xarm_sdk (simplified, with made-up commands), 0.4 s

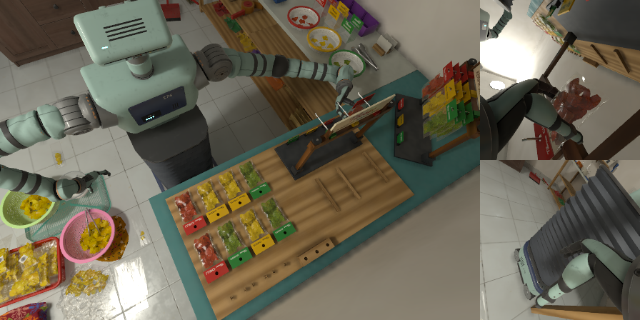R 63 -378 696, 1 0 -100, -50 87 -1, 81, tips 13 -10 103, 18 89 104, 3 90 105. L 433 655 983, 99 -2 13, 2 100 2, 77, tips 13 6 105, 17 -85 105, 3 -84 106. Base. Camera 663 -43 1749, -33 24 -91, 51 86 4
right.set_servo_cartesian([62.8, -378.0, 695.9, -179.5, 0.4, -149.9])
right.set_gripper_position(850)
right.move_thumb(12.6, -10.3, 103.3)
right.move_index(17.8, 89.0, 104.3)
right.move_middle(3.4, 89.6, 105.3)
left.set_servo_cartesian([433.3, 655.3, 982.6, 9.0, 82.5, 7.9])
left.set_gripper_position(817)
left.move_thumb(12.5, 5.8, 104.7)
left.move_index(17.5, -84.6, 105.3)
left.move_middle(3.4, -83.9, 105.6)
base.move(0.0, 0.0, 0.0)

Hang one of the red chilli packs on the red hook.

right.set_servo_cartesian([62.8, -378.0, 696.0, -179.6, 0.4, -149.9])
left.set_servo_cartesian([463.5, 656.1, 979.4, 9.5, 82.7, 8.6])
left.set_gripper_position(660)
left.move_thumb(12.2, -1.6, 106.4)
left.move_index(17.7, -79.7, 106.9)
left.move_middle(3.5, -82.5, 105.6)
